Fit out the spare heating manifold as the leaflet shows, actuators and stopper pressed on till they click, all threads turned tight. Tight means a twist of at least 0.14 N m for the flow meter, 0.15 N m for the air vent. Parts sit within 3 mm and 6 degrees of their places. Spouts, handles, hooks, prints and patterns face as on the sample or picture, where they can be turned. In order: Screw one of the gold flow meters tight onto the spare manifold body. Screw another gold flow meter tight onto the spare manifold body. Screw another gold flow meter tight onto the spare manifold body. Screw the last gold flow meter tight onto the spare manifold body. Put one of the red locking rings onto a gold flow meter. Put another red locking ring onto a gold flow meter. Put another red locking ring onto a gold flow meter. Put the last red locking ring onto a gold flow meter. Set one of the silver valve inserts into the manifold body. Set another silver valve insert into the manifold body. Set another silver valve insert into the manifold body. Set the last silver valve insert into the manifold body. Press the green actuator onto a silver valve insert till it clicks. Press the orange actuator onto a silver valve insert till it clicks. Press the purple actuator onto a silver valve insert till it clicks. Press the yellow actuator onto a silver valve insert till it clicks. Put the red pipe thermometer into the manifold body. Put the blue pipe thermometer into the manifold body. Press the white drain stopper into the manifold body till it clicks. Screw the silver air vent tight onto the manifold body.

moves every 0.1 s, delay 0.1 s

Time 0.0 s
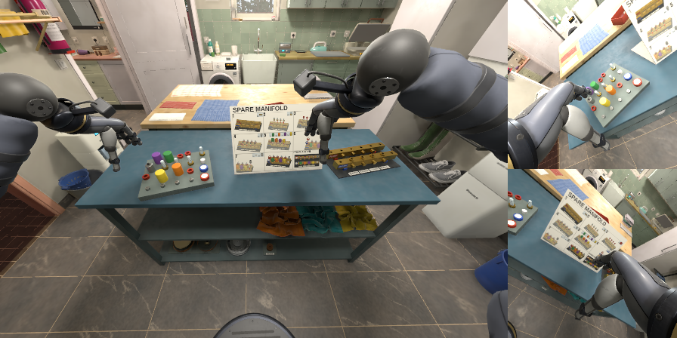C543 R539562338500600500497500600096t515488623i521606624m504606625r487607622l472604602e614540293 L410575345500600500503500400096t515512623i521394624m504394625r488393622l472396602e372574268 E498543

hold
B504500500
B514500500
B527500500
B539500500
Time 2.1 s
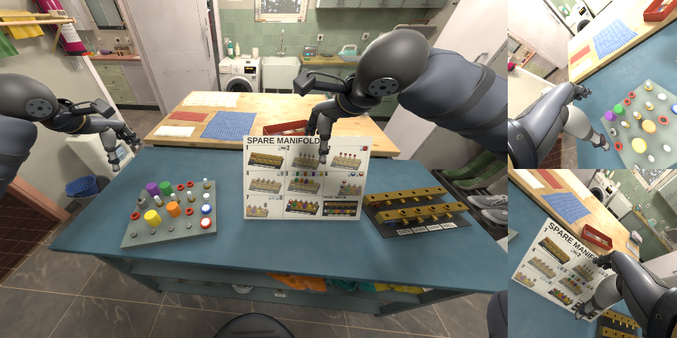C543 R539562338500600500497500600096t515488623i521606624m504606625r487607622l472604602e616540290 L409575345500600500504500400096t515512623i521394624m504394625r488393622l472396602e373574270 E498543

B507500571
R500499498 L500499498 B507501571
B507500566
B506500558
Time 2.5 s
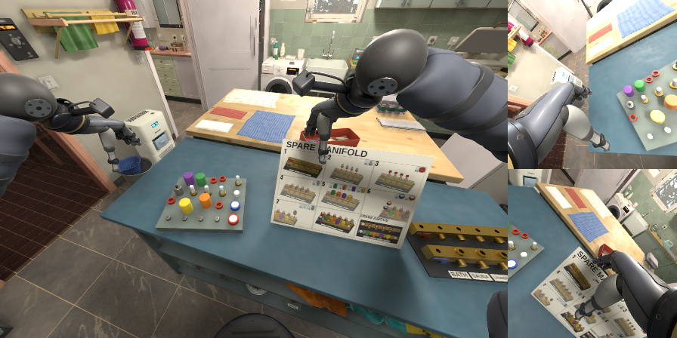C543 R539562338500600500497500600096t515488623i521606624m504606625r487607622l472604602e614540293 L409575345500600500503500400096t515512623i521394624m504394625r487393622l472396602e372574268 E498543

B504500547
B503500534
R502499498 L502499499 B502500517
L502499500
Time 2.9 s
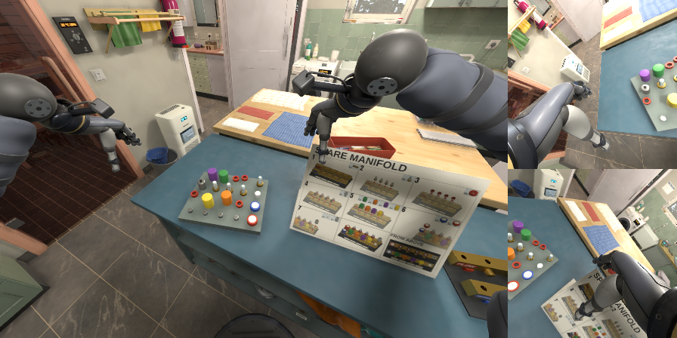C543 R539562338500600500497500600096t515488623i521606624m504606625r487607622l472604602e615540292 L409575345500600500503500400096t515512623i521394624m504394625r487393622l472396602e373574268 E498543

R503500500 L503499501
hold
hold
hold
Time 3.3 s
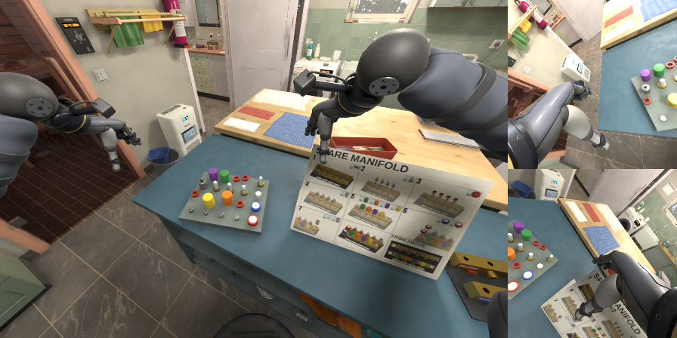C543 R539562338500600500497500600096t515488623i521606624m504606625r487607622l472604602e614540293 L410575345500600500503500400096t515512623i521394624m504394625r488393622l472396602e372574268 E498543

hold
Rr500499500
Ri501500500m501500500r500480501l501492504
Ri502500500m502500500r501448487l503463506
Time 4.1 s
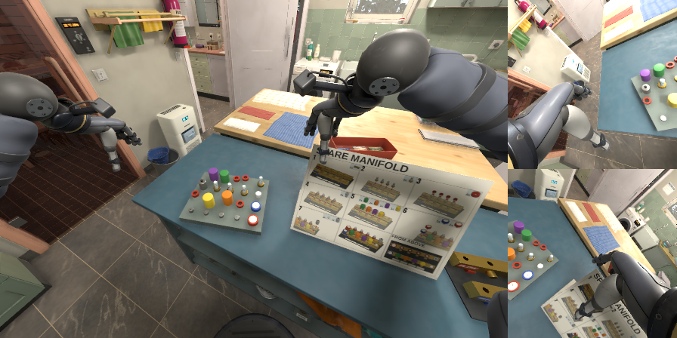C543 R539562338500600500497500600096t515488623i523606624m506606625r490540575l479538578e614540293 L410575345500600500503500400096t515512623i521394624m504394625r487393622l472396602e372574268 E498543

Rr500500498l500500492
Rr500500498l501500498 E498500
Rr500500498l501500498 E482504
Rr500500498l500500498 E453510
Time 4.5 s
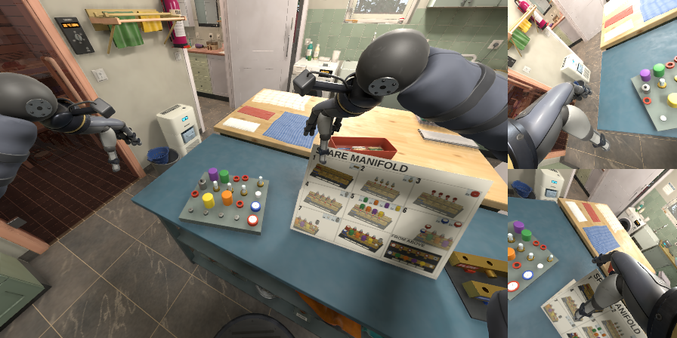C543 R539562338500600500496500600096t515488623i523606624m506606625r490540568l479538562e614540294 L409575345500600500504500400096t515512623i521394624m504394625r487393622l472396602e372574267 E498543

Rr500500498l500501499 E419517
Rl500501499 E392523
E379526
E383525
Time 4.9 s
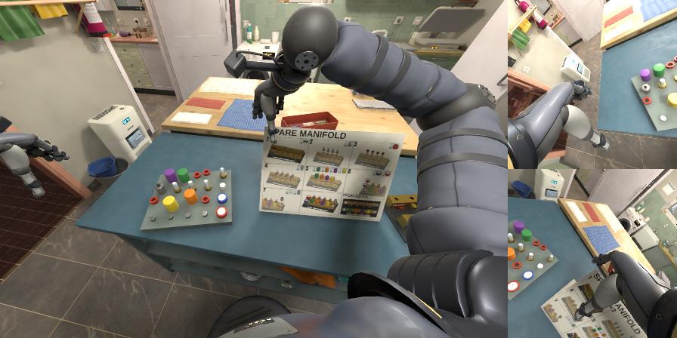C546 R507561345500600500469500595096t515488623i523606624m506606625r490540566l479539560e592539323 L381574316500600500531500405096t515512623i521394624m504394625r488393622l472396602e366572231 E482547

E405521
E440513
hold
hold
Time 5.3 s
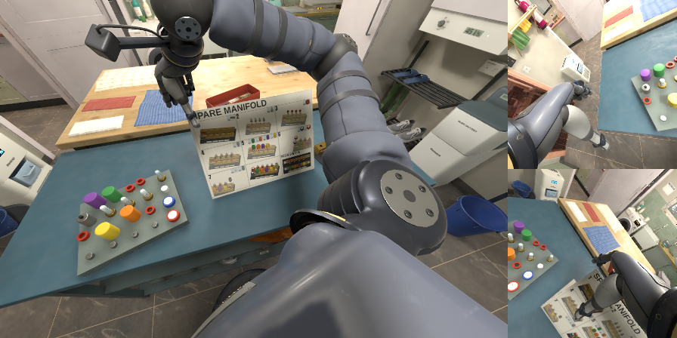C552 R458559339500600500432500573096t515488623i523606624m506606625r490540566l479539559e544537354 L355572258500600500568500427096t515512623i521394624m504394625r488393622l472396602e378570176 E457552

hold
hold
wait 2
R495503498t500503501i500494501m500497500 L501500483500497500500
R489507497t500511501i500485501m500488500 L502500466500494500500
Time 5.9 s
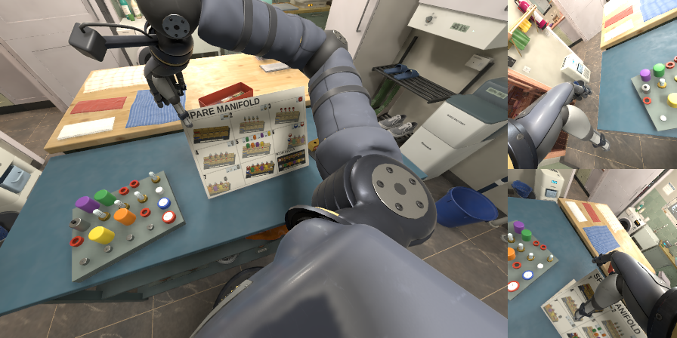C552 R453559337500600500429500570096t515488623i523606624m506606625r490540566l479539559e539537356 L354572253500600500571500430096t515512623i521394624m504394625r488393622l472396602e380570171 E455552

R480512494t500512501i501486501m500488500 L502500458500492500500
R473516493t500512500i501489500m500488500 L502500458500493500500
R466521495500501500500t500511500i500489500m500488500 L501500461500493500500
R462525497t500513500i500489500m500488500 L501500464500493500500
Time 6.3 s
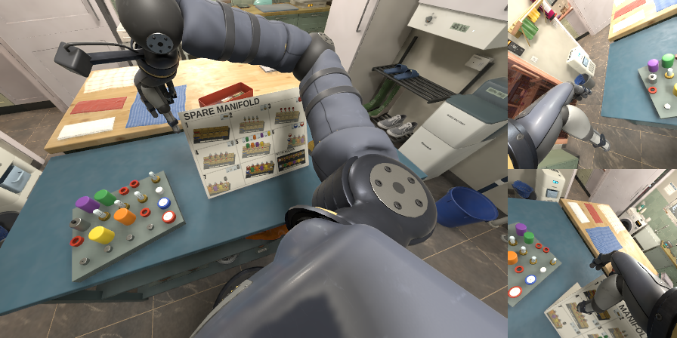C552 R445563335500600500429500570076t515501624i524589626m506593625r490540566l479539559e531538356 L355572237500600500578500437096t515512623i521394624m504394625r487393622l472396602e387565154 E455552

R462526499t500513500i500489500m501488500 L502499467500494500500e539430451
R466525501t500511500i500495500m501489500 L503498469500495500500e543427462
R467526502500501501500t500503500i500495500m500495500 L503498467500494500500
R465531504t500502500m500496500 L503500464500493499500
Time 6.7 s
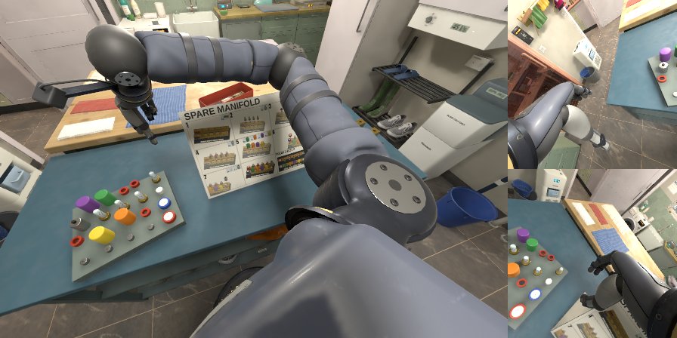C552 R430575334501600500429501571046t515516624i524576626m507578625r490540566l479539559e517543354 L356572222499600500583501445096t515512623i521394624m504394625r488393622l472396602e403539134 E455552

R464536505t500503500e475514493 L501500461500492499500
R468538506t500504499i500497499m500497499 L501500459500492500500
R475537505501501501500t500501500i500500499m500499500 L502500459500493500500
R483534504t500501500 L503499460500493500500
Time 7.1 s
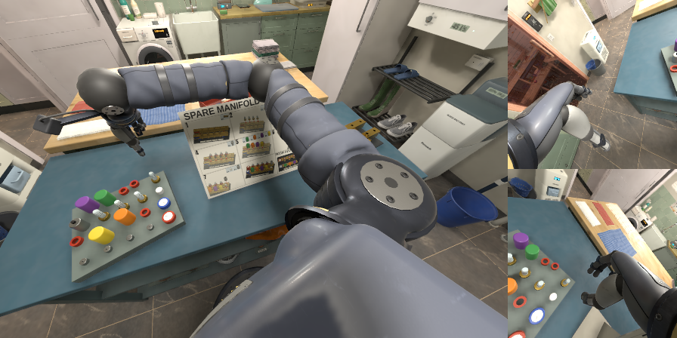C552 R415589336501600500430501571039t515519624i524573625m507574625r490540566l479539559e506549351 L357572206500600500589500454096t515512623i521394624m504394625r488393622l472396602e421525125 E455552

R489530503i500501500 L503499460500493500500
R494526502i500500501 L502500460500492500500
R497521502 L502500460500492500500
R499515501500501500500 L502500460499493500500
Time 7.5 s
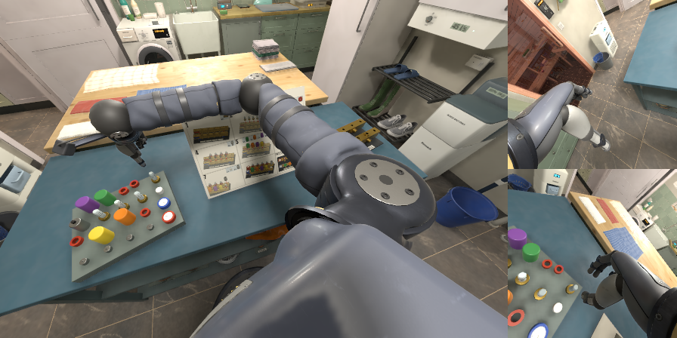C552 R409603338500600500431500572038t515520624i524573625m507573625r490540566l479539559e502556349 L358572188500600501593500464096t515512623i521394624m504394625r487393622l472396602e436521120 E455552

R500509500 L502499465499494500500
L501499480
hold
hold
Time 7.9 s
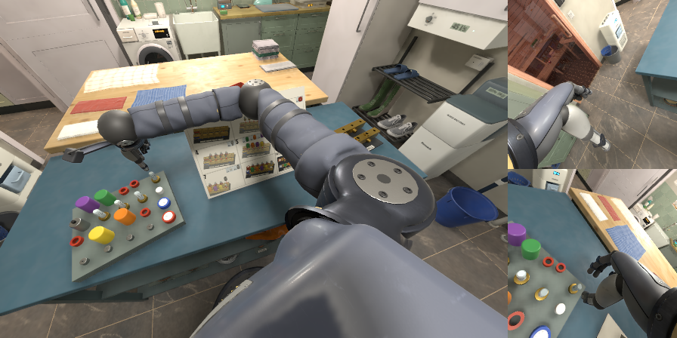C552 R408607338500600500431500573038t515520624i524573626m507573625r490540566l479539559e502559349 L359572175500600500596501472096t515512623i521394624m504394625r487393622l472396602e446520119 E455552

hold
hold
R500501500 L501501500
R500506500e500503500 L501507500e500507500
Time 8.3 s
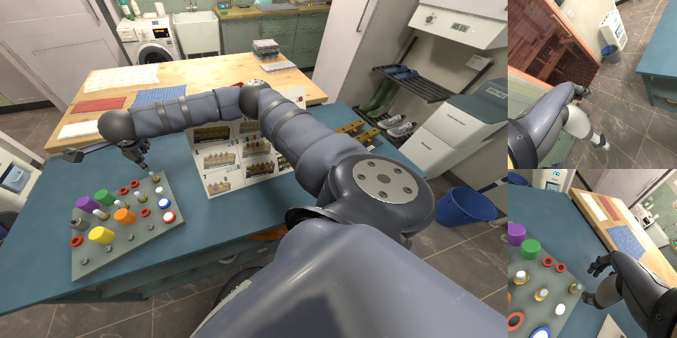C552 R409607338500600500431500573038t515520624i524573626m507573625r490540566l479539559e502559349 L359572175500600500596500472096t515512623i521394624m504394625r488393622l472396602e446520118 E455552

R500515500e500511500 L500515500e500515500
R500520500e500518500 L499519501e500520500
R500519500e500519500 L499518500e500519500
R500512500e500513500 L500512500e500514500
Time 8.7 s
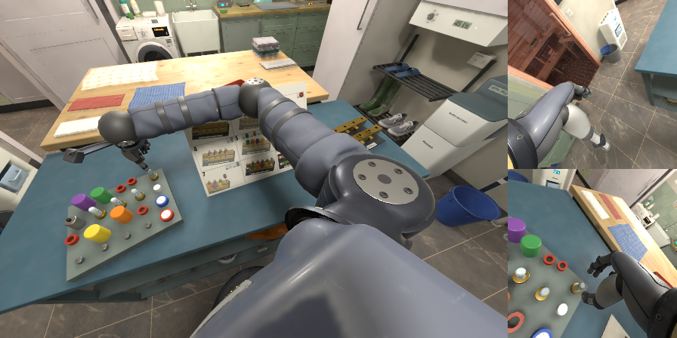C552 R408608338500600500431500573038t515520624i524573626m507573625r490540566l479539559e502558349 L359572175500600500596500472096t515512623i521394624m504394625r487393622l472396602e446520118 E455552

hold
hold
L501500500
hold
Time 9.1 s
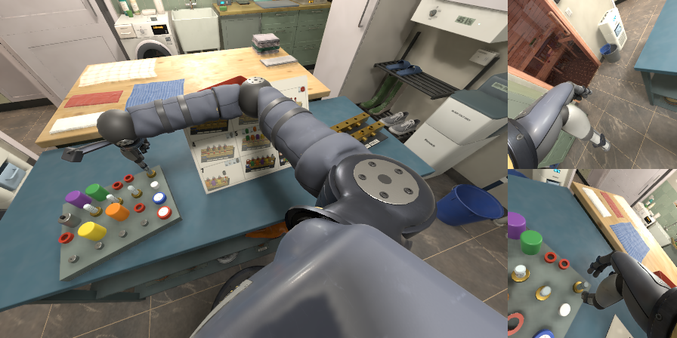C552 R408607338500600500431500573038t515520624i524573626m507573625r490540566l479539559e502558349 L358571175500600500596500472096t515512623i521394624m504394625r487393622l472396602e446520118 E455552

hold
R500506500
R501511500
R501518500
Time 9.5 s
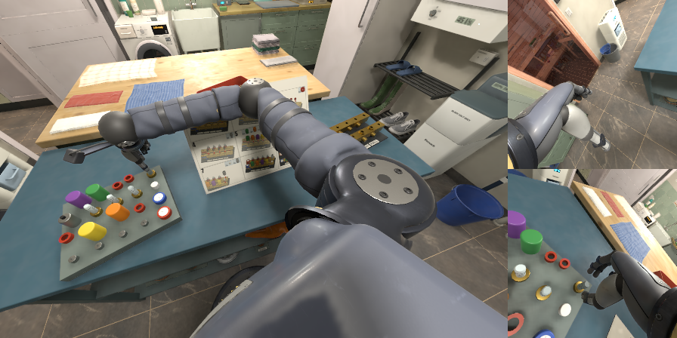C552 R408609338500600500431500573038t515520624i524573626m507573625r490540566l479539559e502558349 L359572175500600500596500472096t515512623i521394624m504394625r488393622l472396602e446520118 E455552

R501522500 L500500500
R500521500
R500518500t500504500i500495500m500496500
R500513500t500505500i500494500m500495500
